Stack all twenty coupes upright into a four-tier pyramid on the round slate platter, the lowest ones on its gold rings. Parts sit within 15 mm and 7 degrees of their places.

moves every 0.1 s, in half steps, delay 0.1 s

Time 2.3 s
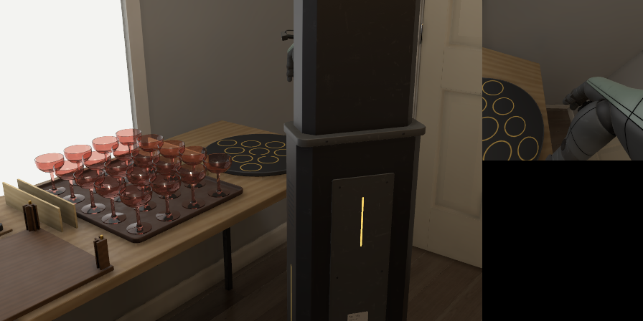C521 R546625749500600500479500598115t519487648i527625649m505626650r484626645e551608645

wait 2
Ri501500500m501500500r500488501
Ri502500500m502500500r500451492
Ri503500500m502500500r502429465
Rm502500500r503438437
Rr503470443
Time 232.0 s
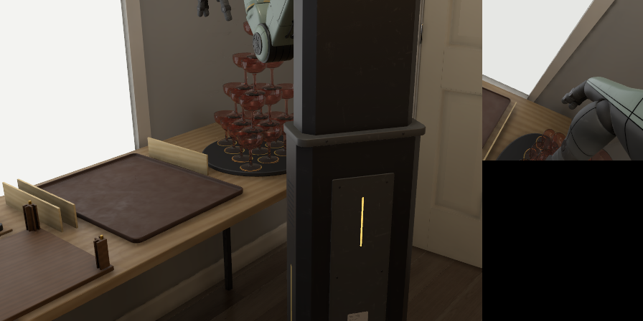C521 R481565718500600500443500582115t519487647i531626649m508626650r487548580e523575646

R471558431
R478558439
R487554452
R495542469
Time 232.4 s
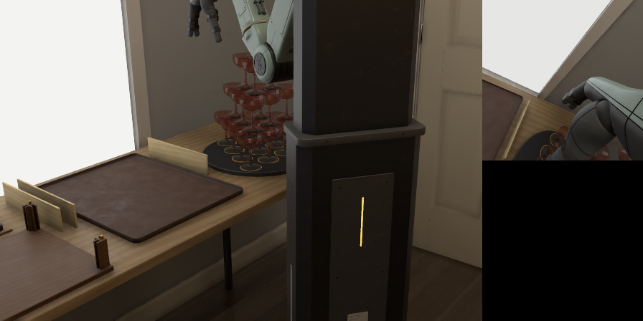C521 R474578703500600501444499583115t519487648i531626649m508626650r487548580e524584630

R496528485
R498514495
hold
hold
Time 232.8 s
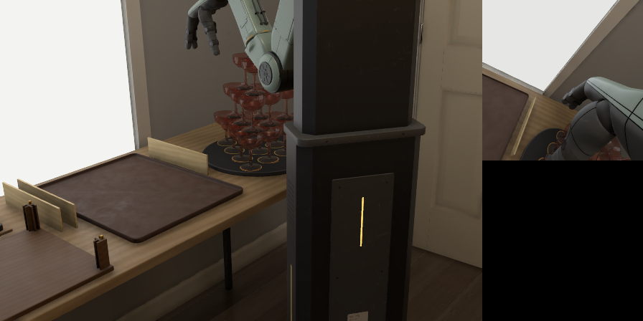C521 R473585698500600500444500583115t519487648i531626649m508626650r487548580e526587623

R500500500500502500500
hold
hold
hold
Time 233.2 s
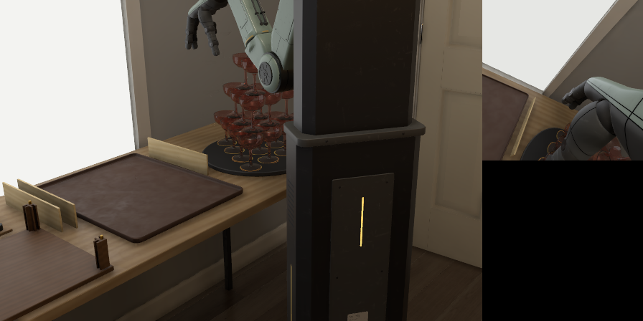C521 R473585698500600500445500583115t519487648i531626649m508626650r487548580e526587623

hold
hold
hold
hold
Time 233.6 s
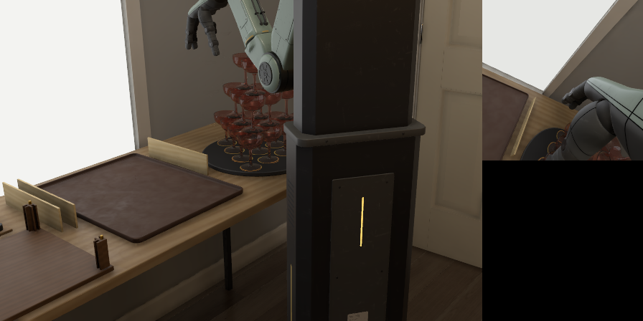C521 R473585698500600500445500583115t519487648i531626649m508626650r487548580e526587623

hold
hold
hold
hold
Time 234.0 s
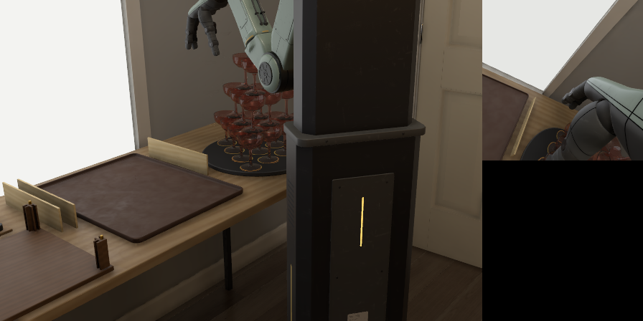C521 R473585698500600500445500583115t519487648i531626649m508626650r487548580e526587623

done
